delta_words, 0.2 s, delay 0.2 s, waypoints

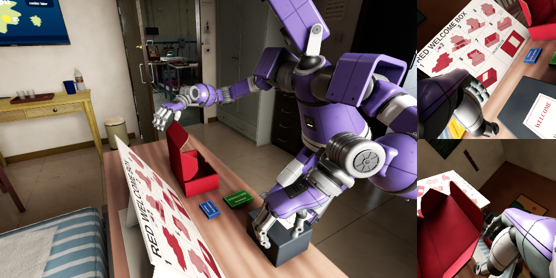R -179 318 768, -35 82 -46, -31 -56 -77, 53, tips 15 13 124, 21 81 125, 4 81 125, -13 82 122. L 144 381 320, -3 100 -8, 100 4 4, 51, tips 15 -14 124, 21 -80 125, 4 -80 125, -12 -81 122. Base. Camera 1254, -1 43 90, 100 2 0

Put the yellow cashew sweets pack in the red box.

R right 0 tipaway 0 open 1t500500500i500500500m500500500r500501500 L left 35 down 25 near 92 ccw 15 tipright 1t500501500i500500500m500500500r500500500 B500500500
